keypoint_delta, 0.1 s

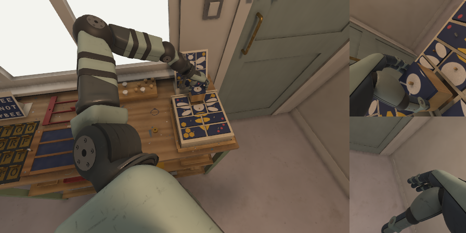R 518 356 -71, 0 100 0, 73 0 69, 81, tips 13 -10 103, 18 89 104, 3 90 105, -11 90 102. L 112 551 498, 3 100 6, -98 4 -17, 65, tips 13 -1 105, 19 -79 106, 5 -79 105, -8 -36 47. Base. Head 47 58. Camera 715, 0 85 52, 100 0 0

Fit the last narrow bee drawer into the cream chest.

R499500500501499500501499500 L502503499516501503487501496t501472498i499515500m500515498r499500500 B500500500 E500500
